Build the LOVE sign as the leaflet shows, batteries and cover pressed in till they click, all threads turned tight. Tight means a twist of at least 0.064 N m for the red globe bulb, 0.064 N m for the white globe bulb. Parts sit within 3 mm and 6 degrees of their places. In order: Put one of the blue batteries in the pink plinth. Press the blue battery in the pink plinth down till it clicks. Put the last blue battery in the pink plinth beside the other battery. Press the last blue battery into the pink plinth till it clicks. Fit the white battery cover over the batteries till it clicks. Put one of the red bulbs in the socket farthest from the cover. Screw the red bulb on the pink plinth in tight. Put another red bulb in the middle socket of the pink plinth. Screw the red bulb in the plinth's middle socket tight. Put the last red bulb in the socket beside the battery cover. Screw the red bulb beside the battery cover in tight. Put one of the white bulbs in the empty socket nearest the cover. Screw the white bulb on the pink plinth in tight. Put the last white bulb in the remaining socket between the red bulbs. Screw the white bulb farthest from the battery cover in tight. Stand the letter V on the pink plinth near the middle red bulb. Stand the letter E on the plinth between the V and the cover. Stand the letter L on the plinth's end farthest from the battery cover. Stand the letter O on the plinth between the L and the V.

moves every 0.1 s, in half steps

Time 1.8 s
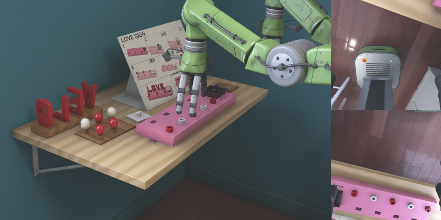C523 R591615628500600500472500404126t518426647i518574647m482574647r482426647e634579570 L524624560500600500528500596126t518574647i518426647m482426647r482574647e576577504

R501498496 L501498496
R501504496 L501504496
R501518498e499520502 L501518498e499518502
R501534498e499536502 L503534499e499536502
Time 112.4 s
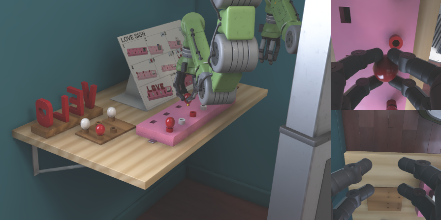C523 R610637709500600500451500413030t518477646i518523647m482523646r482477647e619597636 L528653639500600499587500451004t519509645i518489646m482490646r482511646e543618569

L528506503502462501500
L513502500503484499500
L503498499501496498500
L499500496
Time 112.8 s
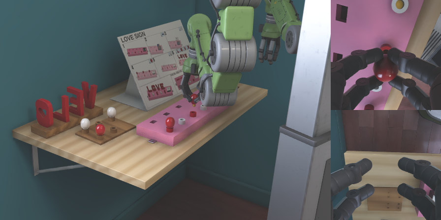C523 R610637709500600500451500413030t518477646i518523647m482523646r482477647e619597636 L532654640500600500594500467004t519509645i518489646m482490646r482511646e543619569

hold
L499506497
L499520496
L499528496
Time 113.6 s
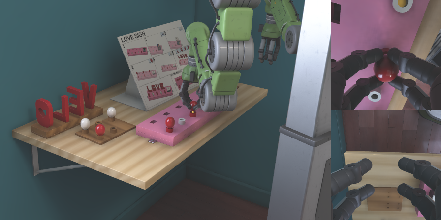C523 R610637709500600500451500413030t518477646i518523647m482523646r482477647e619597636 L532661640500600500594500467004t519509646i518489645m482491645r482511646e544623568

L499506496500572500500e501506498
L499506496498606499500
L499506496498618499500
L499506496500618500500
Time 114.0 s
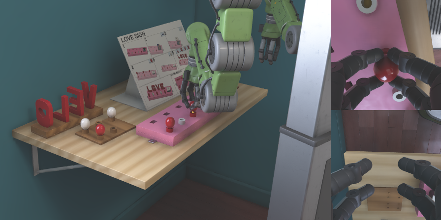C523 R610637709500600500451500413030t518477646i518523647m482523646r482477647e619597636 L532661640500600500553500415004t519509645i518489645m482491645r482511646e544623568

L499506496500618500500
L499506496498618499500
L499506496498618499500
L499506496498618499500
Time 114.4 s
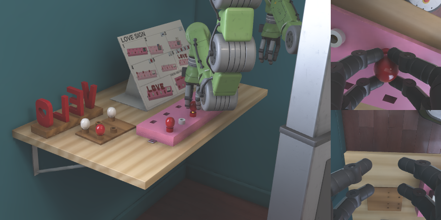C523 R610637709500600500451500413030t518477646i518523647m482523646r482477647e619597636 L532661640500600500469500405004t519509645i518489645m482491645r482511646e544622567

L499506496498618499500
L499506496500618500500
L499506496500618500500e502498494
L499506496498618499500
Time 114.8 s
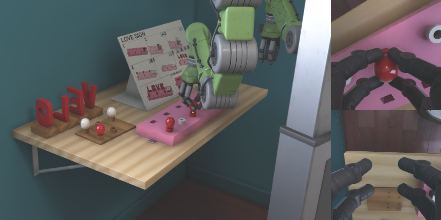C523 R610637709500600500451500413030t518477646i518523647m482523646r482477647e619597636 L532661640500600501407500463004t519509645i518489645m482491645r482511646e544620567

L499506496498618499500
L499506496500620500500
L498506495499620502500
L499506496499618502500
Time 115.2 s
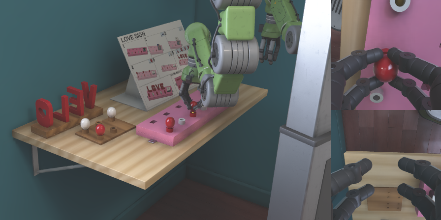C523 R610637709500600500451500413030t518477646i518523647m482523646r482477647e619597636 L532661640500600500412500548004t519509645i518489645m482491645r482511646e544618566

L499504496500618500500
L498504495500618500500
L499506496500618500500
L499504496499618502500
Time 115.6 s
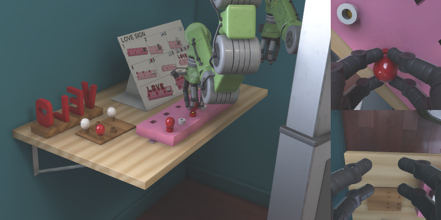C523 R610637709500600500451500413030t518477646i518523647m482523646r482477647e619597636 L532661640500600500480500598004t519509645i518489645m482491645r482511646e544615565

L499504496499618502500
L499504496500618500500
L499504496500620500500
L499504496500618500500
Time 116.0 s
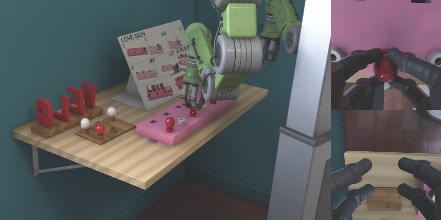C523 R610637709500600500451500413030t518477646i518523647m482523646r482477647e619597636 L532661640500600500562500578004t519509645i518489645m482491645r482511646e544612565

L499504496500618500500
L499504496500618500500
L499504496500618500500
L499504496500600500500
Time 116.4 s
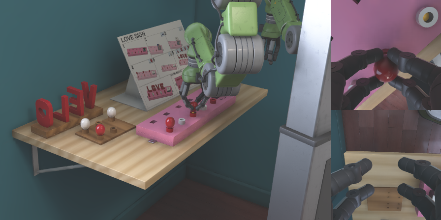C523 R610637709500600500451500413030t518477646i518523647m482523646r482477647e619597636 L532661640500600500600500502004t519509645i518489645m482491645r482511646e544609564

L499504496500570500500
L499504496500548500500
L499504496500538500500
Re500502500 L499504496500538500500e501480498
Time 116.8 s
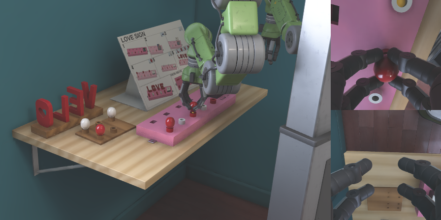C523 R610637709500600500451500413030t518477646i518523647m482523646r482477647e619597636 L532661640500600500592500462004t519509645i518489645m482491645r482511646e544608564

L499504496498538499500
L499504496500534500500
hold
L499504496500506500500
